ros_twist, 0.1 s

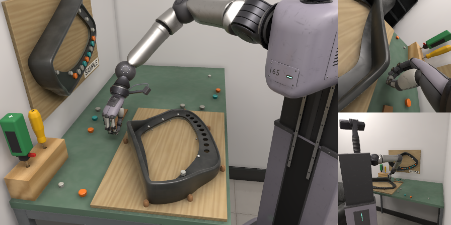R 421 -392 41, 0 0 -100, 87 49 0, 8, tips 13 29 105, 20 50 105, 6 51 105, -9 35 51. Base. Camera 714 426 583, -46 -74 -49, -85 53 -1

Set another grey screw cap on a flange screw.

twist: {linear: {x: -0.064, y: 0.009, z: 0.103}, angular: {x: 0.00, y: 0.00, z: 0.00}}
gripper: {position: 0.000}
thumb: {thumb_x: 0.000, thumb_y: 0.000, thumb_z: 0.000}
index: {index_x: 0.000, index_y: 0.000, index_z: 0.000}
middle: {middle_x: 0.000, middle_y: 0.000, middle_z: 0.000}
ring: {ring_x: 0.000, ring_y: 0.000, ring_z: 0.000}
cmd_vel: {linear: {x: 0.000, y: 0.000}, angular: {z: 0.00}}
